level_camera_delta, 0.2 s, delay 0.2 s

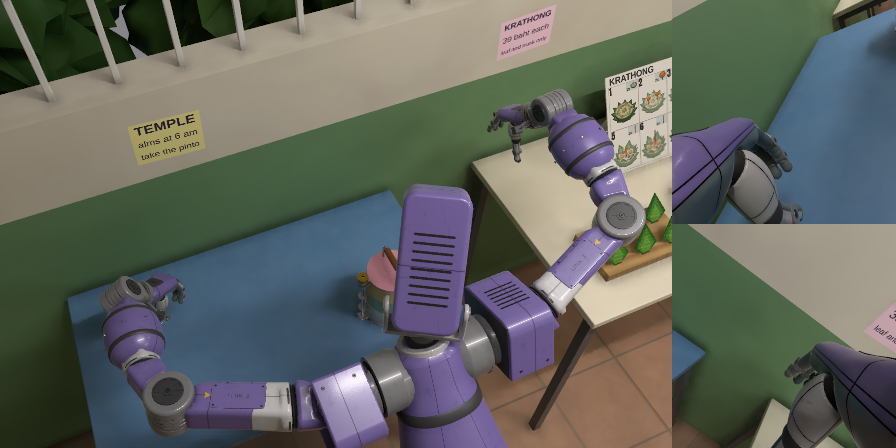R 397 1208 1206, 0 100 0, -40 0 92, 96, tips 15 -12 123, 21 106 124, 4 106 125, -13 107 122. L -432 1402 854, 0 100 0, -35 0 -94, 37, tips 15 -21 124, 23 -73 125, 6 -73 125, -10 -40 66. Base. Camera 1502, -2 79 62, 100 2 0

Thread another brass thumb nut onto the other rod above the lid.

R500500500t500500500i500500500r500500500 L422537496500441501499t500500500r500500500 B500500500
